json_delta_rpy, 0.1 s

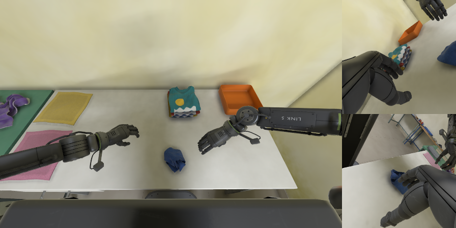R 324 -174 888, -3 7 -100, -37 92 8, 74, tips 13 -4 105, 18 83 105, 3 83 105, -10 83 102, -24 83 88. L 353 164 919, 21 -27 -94, -60 72 -34, 36, tips 13 -15 104, 18 -63 105, 3 -64 105, -11 -64 102, -23 -65 92. Base. Head 0 54. Camera 125 0 1422, 58 0 -81, 0 -100 0

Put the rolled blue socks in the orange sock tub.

{"right": {"position": {"x": -4.4, "y": 19.3, "z": 2.0}, "rotation": {"roll": -0.7, "pitch": -0.4, "yaw": 1.1}}}
